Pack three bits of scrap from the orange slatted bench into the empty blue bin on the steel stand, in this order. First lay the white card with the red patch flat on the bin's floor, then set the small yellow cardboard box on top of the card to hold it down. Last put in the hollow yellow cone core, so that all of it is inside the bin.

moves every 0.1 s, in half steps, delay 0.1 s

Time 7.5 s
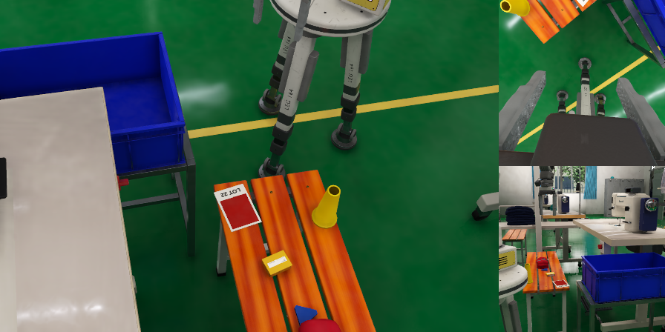C554 R528688473500600500413500549080e558590545

hold
R500504500
R500516500e500516500
R500532500e500532500
R500546500e500546500
R500554500e499548499
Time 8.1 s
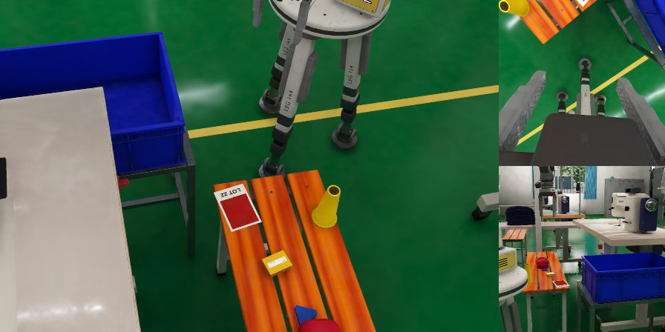C554 R528692473500600500413500549080e558595545

R500558500e499548496
R500548500e499546499
R500544500e500544500
R500542500e501544501
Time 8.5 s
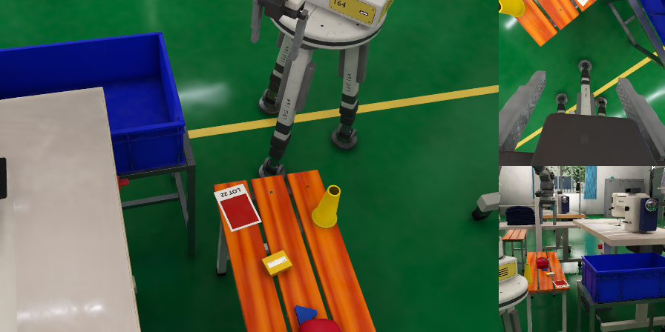C554 R528703473500600500413500549080e558605545

R500544500e500544500
R500542500e500544500
R500542500e500544500
R500540500e501544501
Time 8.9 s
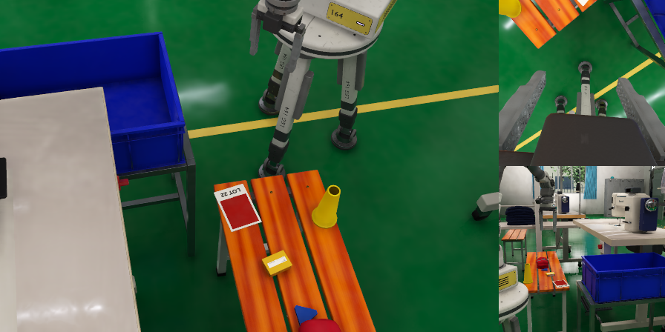C554 R528712473500600500413500549080e558613545

R500534500e501544504
R500520500e501530504
hold
hold
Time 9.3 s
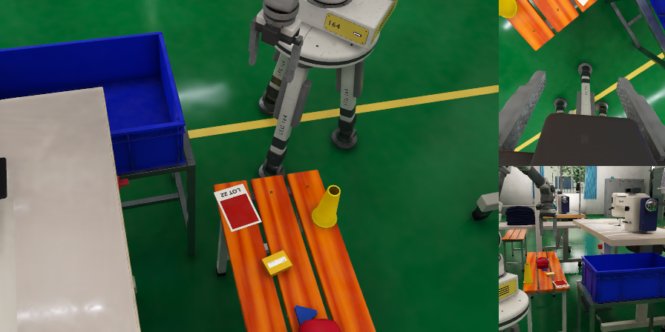C554 R528717473500600500413500549080e558619546

hold
hold
hold
R499504499499496501460
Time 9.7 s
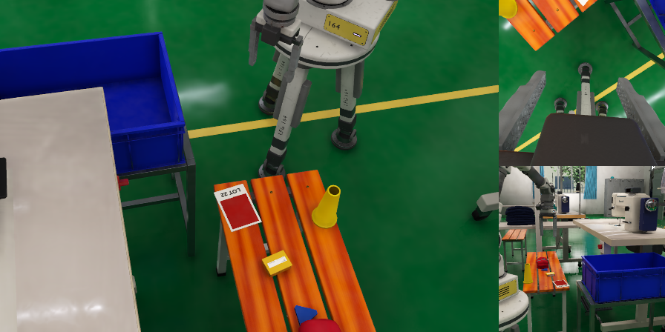C554 R528717473500600500413500549080e558619545

R497510494497492503460
R495518488496482504460
R494526484494474508460
R492532480493468510460
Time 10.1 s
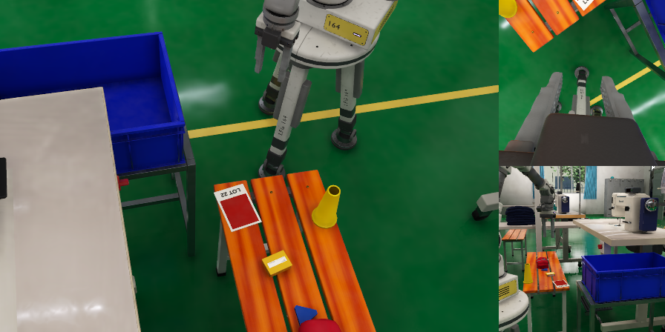C554 R527720471497600497408498539029e558620545

R494536476491464511471
R490538474488460511500
R490536474488460511500
R490536474490460512500
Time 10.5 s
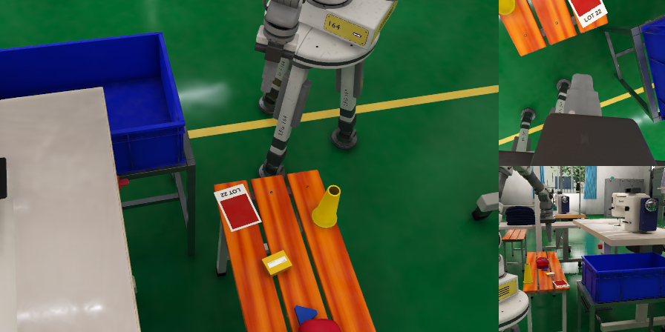C554 R525727466492599489401493514000e557621542

R494538473490460512500
R493538474490460512500
R493536474488460511500
R493536474490462509500
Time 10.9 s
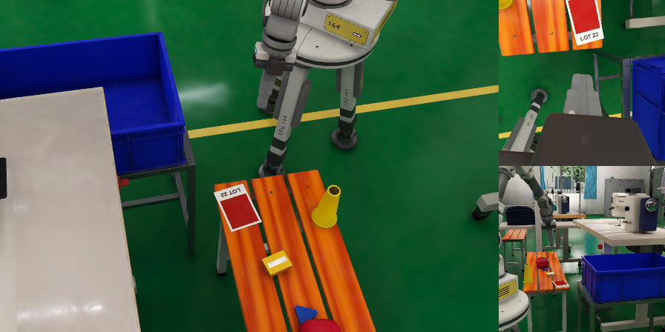C554 R524734462488597480401486491000e555622540

R493536474490462509500
R493536474490460512500
R494536476490460512500
R494536476490462512500
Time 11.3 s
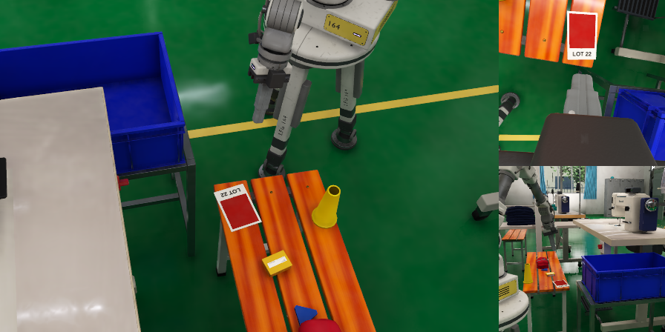C554 R523741457488595470409477466000e551624537

R493538474488462511500
R493538474488460511500
R494536473488460511500
R495536474491460511500
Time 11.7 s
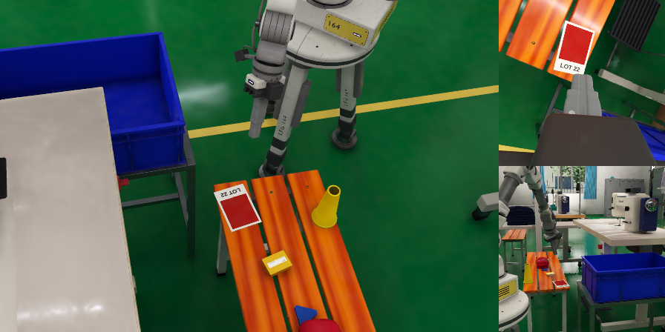C554 R521750451490591459425466443000e542629534

R495536474491460511500
R494536476490460512500
R497536476488462511500
R497536476488462511500
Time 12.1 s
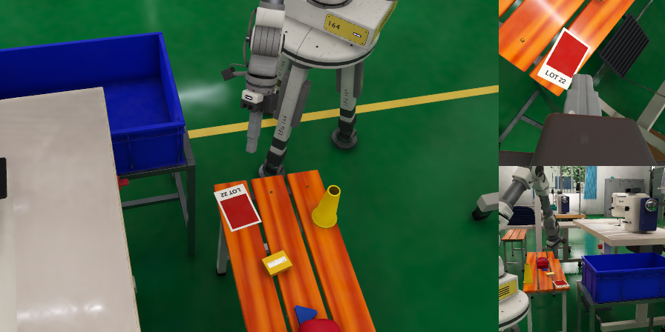C554 R520757446496587451446457427000e532636531

R495536474488460511500
R494536476488460511500
R494536476490460509500
R497536476491462511500
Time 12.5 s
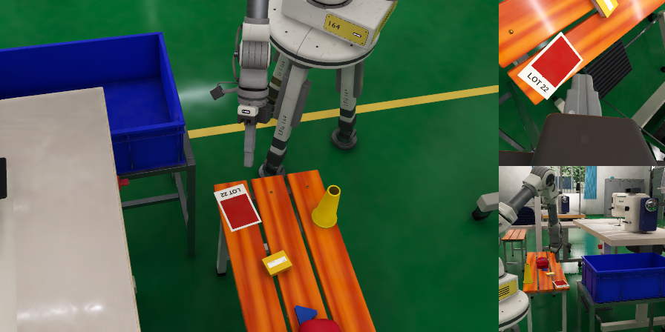C554 R519764441504583445471448420000e519645531

R497536476490460512500
R498536477488460511500
R494538479488460511500
R497538479488462511500
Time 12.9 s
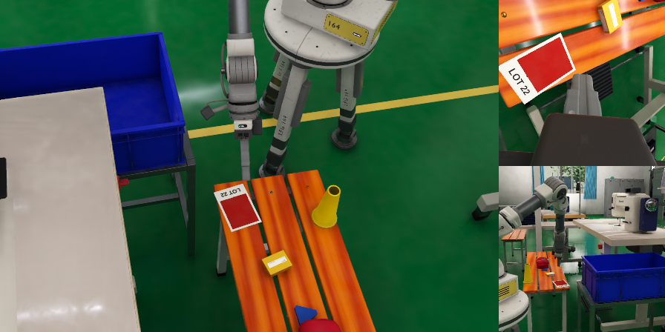C554 R519771436513580441498441419000e506659533

R498538477490460512500
R497540479491462511500
R495542480490466509500
R498558486493474507500
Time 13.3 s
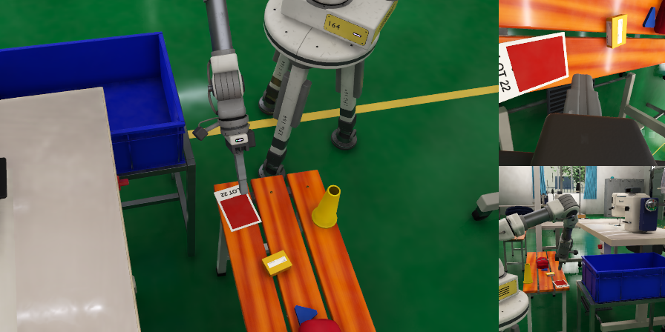C554 R518779432522577441523437426000e494679538

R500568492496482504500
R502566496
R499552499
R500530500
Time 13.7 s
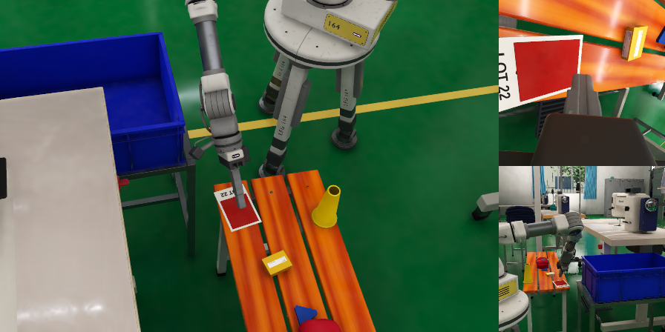C554 R518792431526577441530436429000e491693537

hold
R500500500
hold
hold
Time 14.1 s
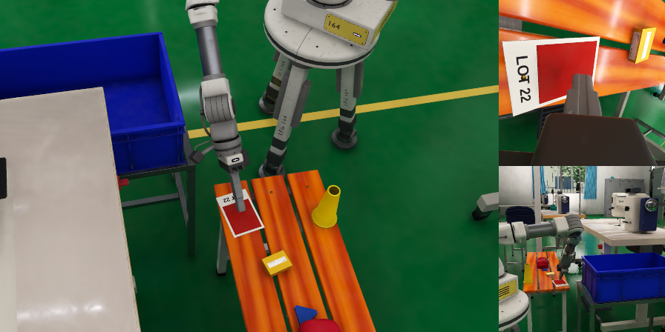C554 R518793431526577441530436429000e491694537

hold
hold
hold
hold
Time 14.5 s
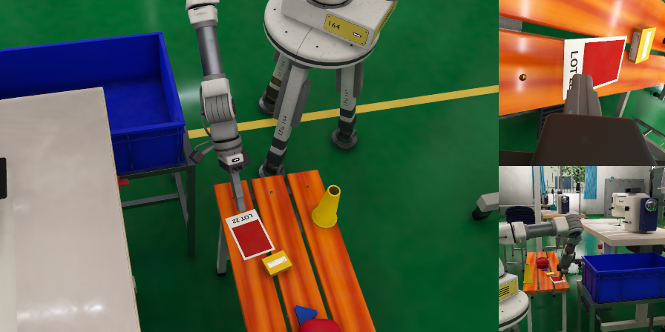C554 R518793431525577441530436429000e491694537

R505500490
R511502476
R520506454
R527508440
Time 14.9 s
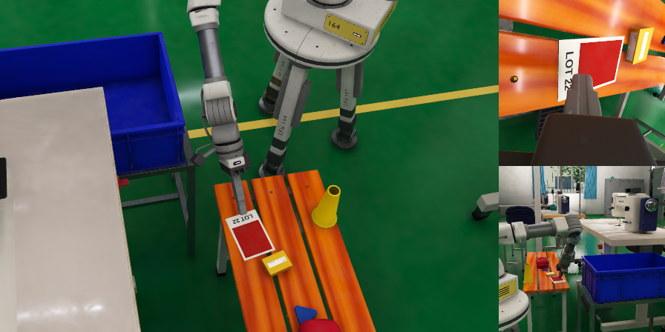C554 R520794426525577441530436429000e493696533

R526508443
R520506457
R509504478
hold
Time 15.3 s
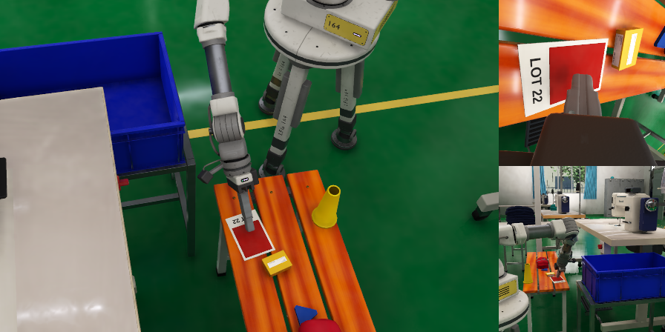C554 R524795417526577441530436429000e497699526

hold
hold
R508500479
R516500461500498500500
R517500465
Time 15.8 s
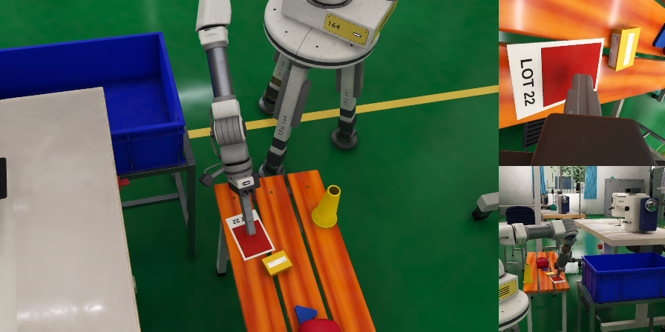C554 R526795414526577441530436429000e499701523

hold
hold
hold
R500504500
R500508500
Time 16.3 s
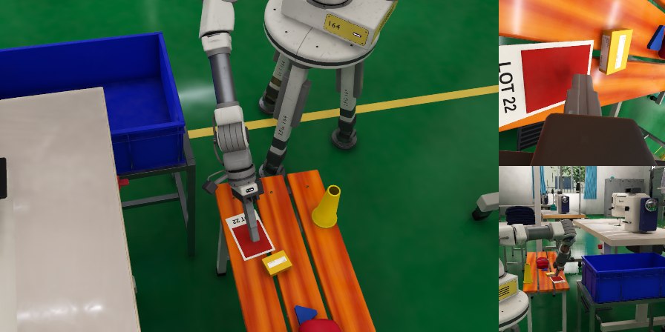C554 R526795412526577441530436430000e500702522

R500516500
R497518500
R500518500
R500514500
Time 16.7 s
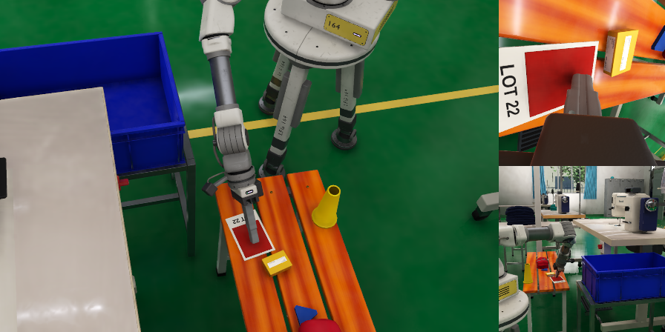C554 R526797412526577441531436430000e500704522

hold
hold
hold
R501508507
R502508517500502500500
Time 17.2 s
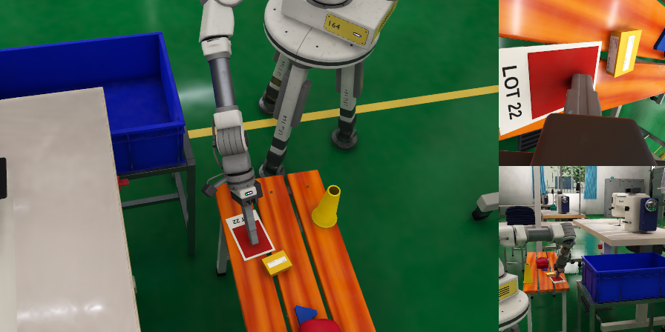C554 R526798412526576441530435430000e500705522

R504508534501504501500
R505508550501506501500
R506510565503508500500
R507510578503510500500
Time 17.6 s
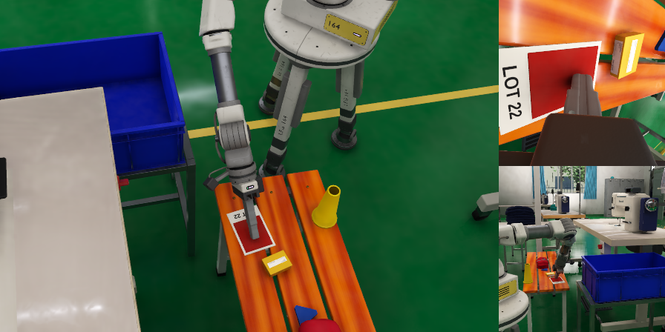C554 R527798418524576439528435430000e500694523

R508510585504510499500
R506510589506510500500
R505510588506510500500
R506510587504510502500
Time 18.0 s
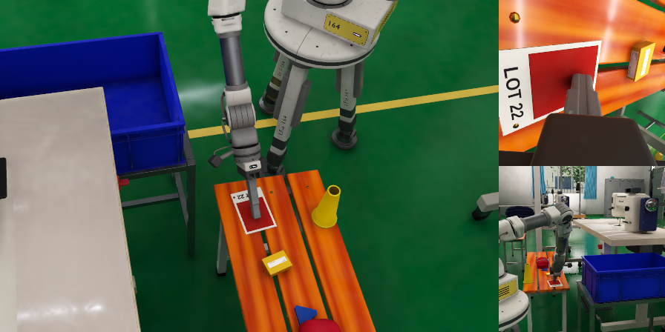C554 R528798433520576438523435428000e507677519

R505510582503510500500e526458493
R504508575504510499500e516470499
R503508560506508500500e508480503
R503506541e507486502
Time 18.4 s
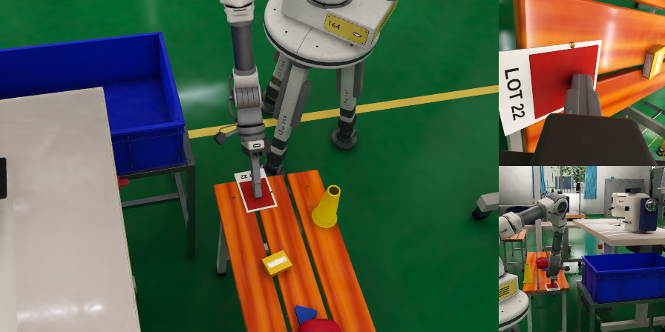C554 R529798448515575436518434427000e511670518

R502492526503502500500
R498478521501500499536
R493470528490500498500
R490474542479500495500
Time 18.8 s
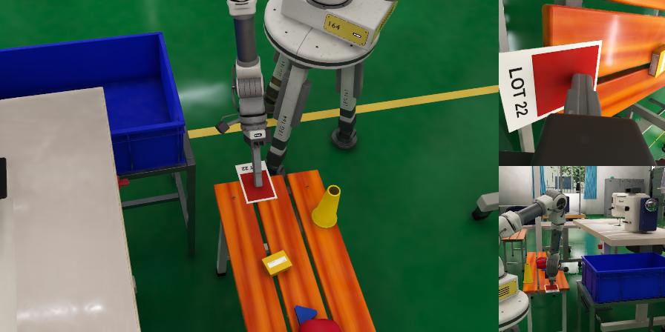C554 R528795453515576436517435426007e510666521

R489484553468500492500
R488490558461500490500
R488494560459500491500
R488494558462500491500
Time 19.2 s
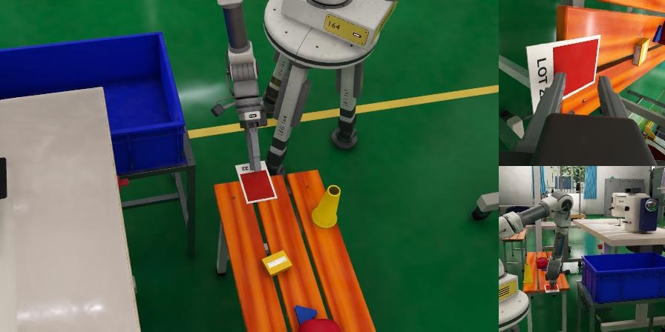C554 R526792463518559421513419443036e498674533

R491496544471500492500
R495498529480500494500
R498498513490500498500
R498500504
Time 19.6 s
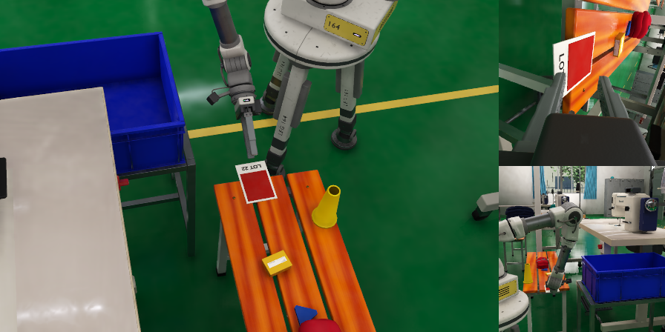C554 R525791471520543412509410458036e491682542

hold
hold
hold
R500502500496500498500
R499506501492500497500
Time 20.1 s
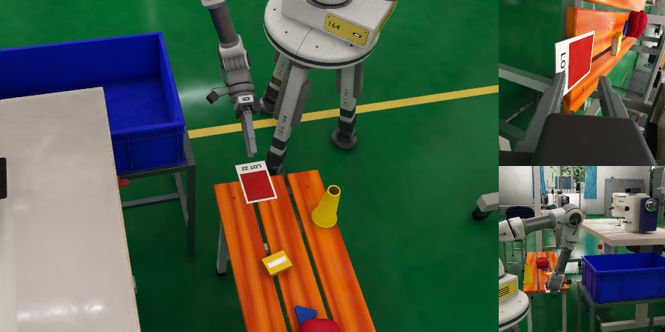C554 R525791472520542411509409459036e491683542

R497512503483498496500
R497518503476498495500
R496524504468496492500
R496524504464496490500
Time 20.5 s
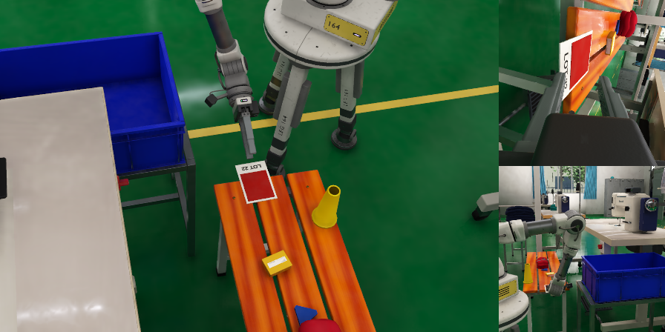C554 R524793472521533408507405468036e488691544

R496524504464496490500
R499522501466498493500
R500518492475498493500
R504512480483498496500
